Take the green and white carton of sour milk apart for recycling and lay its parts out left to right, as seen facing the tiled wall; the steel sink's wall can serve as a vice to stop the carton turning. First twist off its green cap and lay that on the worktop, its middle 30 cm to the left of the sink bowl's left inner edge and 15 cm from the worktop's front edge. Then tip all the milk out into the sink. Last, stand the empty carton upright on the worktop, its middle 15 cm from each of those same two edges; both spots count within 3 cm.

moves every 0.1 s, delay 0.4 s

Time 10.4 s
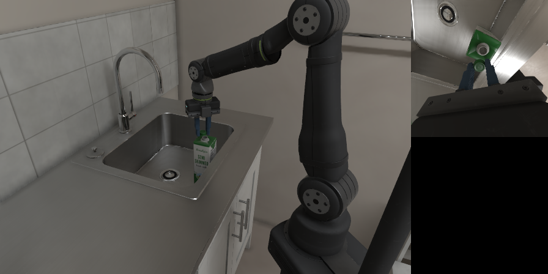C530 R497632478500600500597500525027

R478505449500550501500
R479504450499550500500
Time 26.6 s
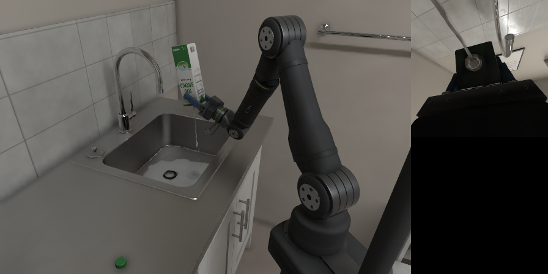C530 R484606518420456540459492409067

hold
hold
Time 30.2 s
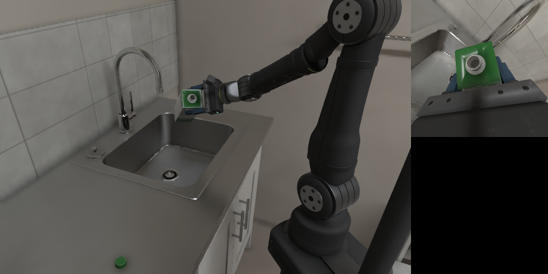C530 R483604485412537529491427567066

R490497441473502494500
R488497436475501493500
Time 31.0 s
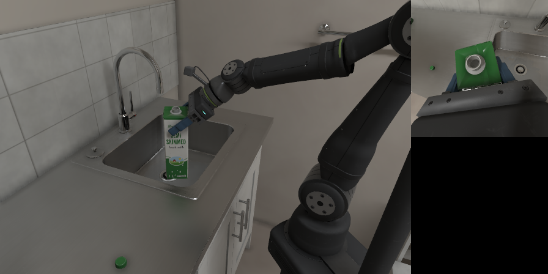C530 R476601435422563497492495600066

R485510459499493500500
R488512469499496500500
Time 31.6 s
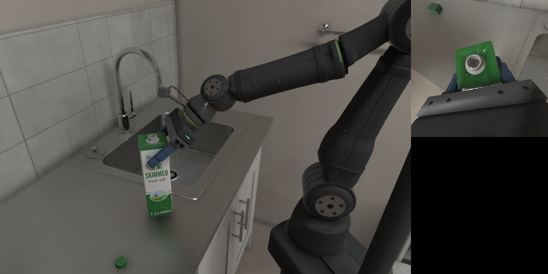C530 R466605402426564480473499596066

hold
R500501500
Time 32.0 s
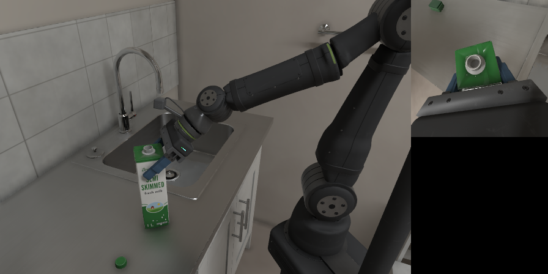C530 R464610398426564479472500596066

hold
hold
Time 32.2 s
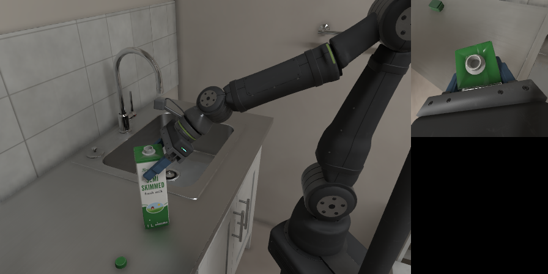C530 R464610398426564478472500596066

hold
hold
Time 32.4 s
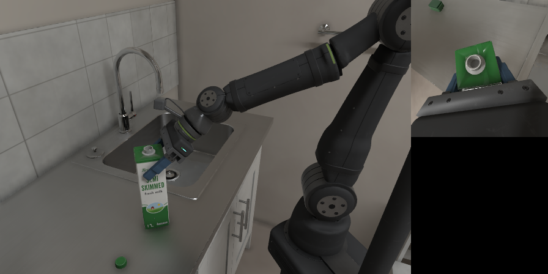C530 R464610398426564478472500596066

R500501500500500500520
hold
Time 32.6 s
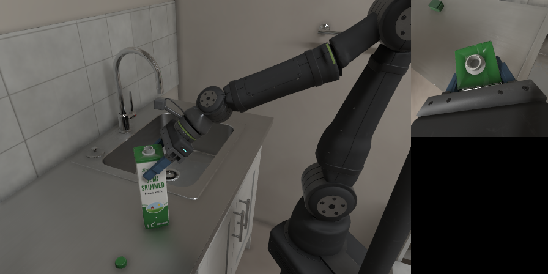C530 R464610398426564478472500596066

hold
hold
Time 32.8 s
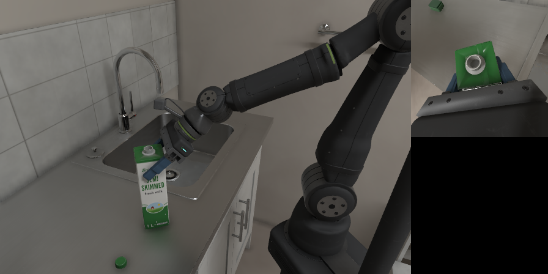C530 R464610398426564478472500596066

hold
hold
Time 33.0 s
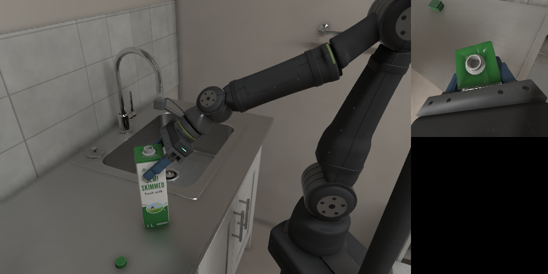C530 R464610398426564479472500596066

R501499500500500500514
R507494502
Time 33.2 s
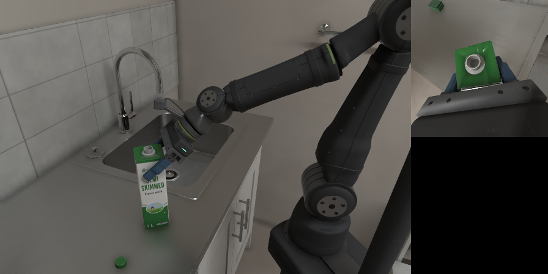C530 R464610398426564479472500596081

R514487504
R522479506
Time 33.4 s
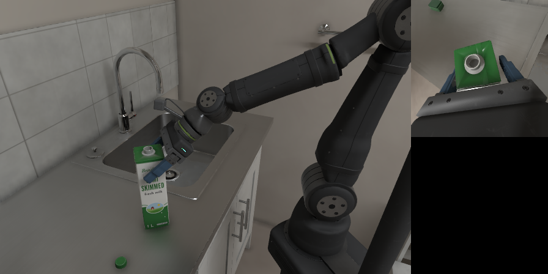C530 R464610398426564479472500596086

R529473508
R532471508
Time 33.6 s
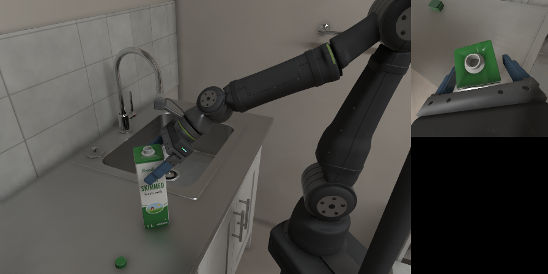C530 R465610398426564478472500596100

R530473508
R527476507
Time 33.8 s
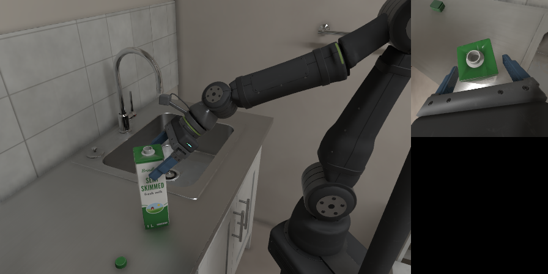C530 R470605400426564478472500596100

R520482505
R510490503
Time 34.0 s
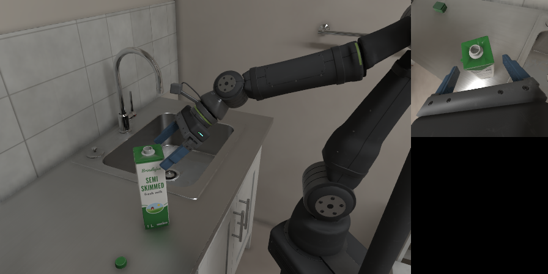C530 R475600401426564478472500596100

hold
hold
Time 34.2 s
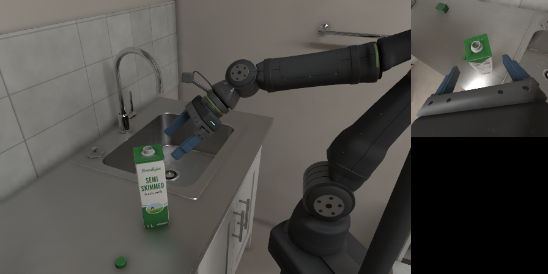C530 R483593403426564479472500596100

R500500500
hold
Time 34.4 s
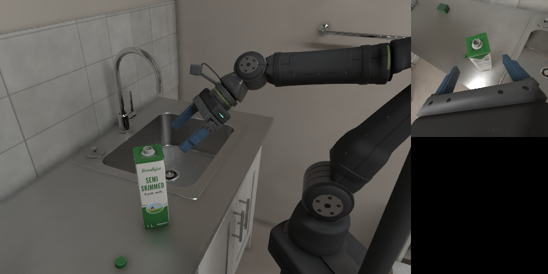C530 R486590404426564478472500596100

hold
hold
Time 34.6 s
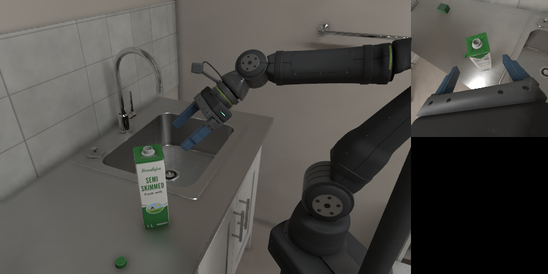C530 R486590404426564478472500596100

hold
hold
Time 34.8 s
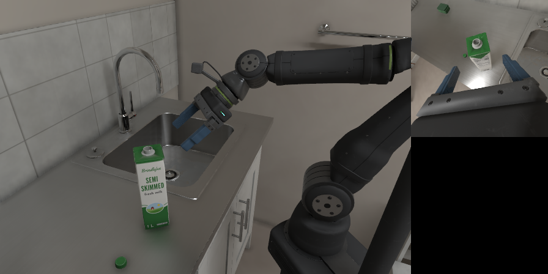C530 R486590404426564478472500596100

hold
hold
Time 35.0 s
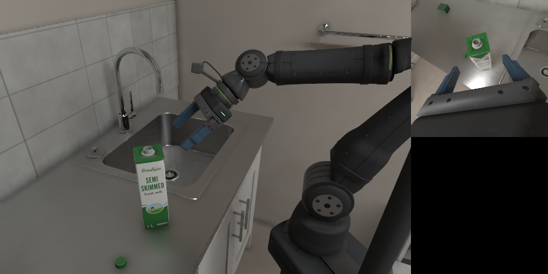C530 R486590404426564478472500596100

hold
hold
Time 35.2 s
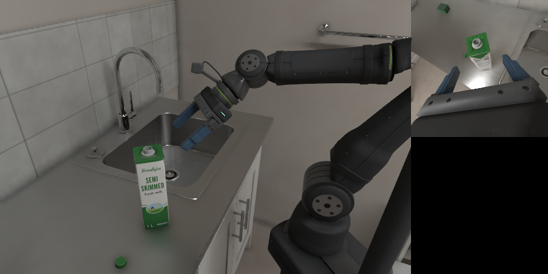C530 R486590404426564478472500596100

hold
hold
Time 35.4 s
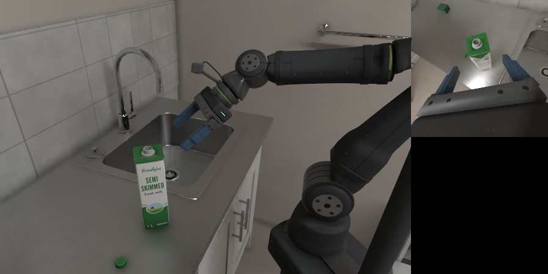C530 R486590404426564478472500596100

hold
hold
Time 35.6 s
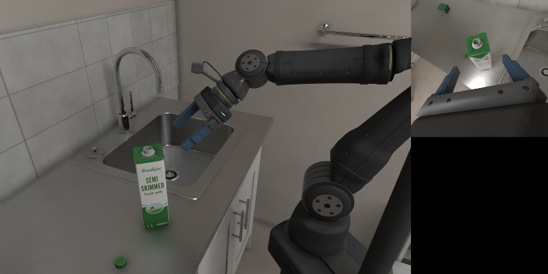C530 R486590404426564478472500596100

hold
hold
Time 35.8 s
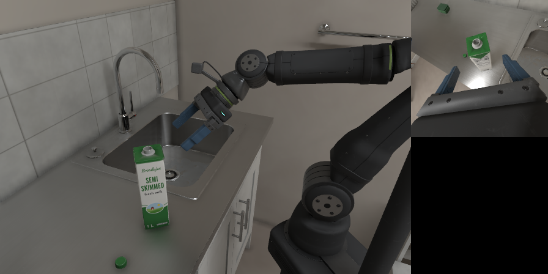C530 R486590404426564478472500596100

done
